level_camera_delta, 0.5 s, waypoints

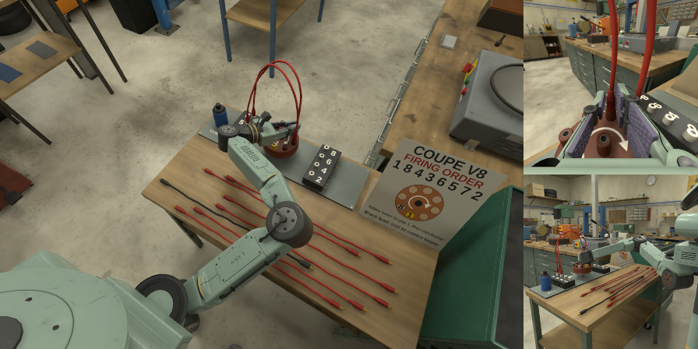R 103 703 612, 89 23 40, 41 0 -91, 18. Base. Camera 851, -1 86 51, 100 1 0

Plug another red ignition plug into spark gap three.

R486497493500500500503 B500500500
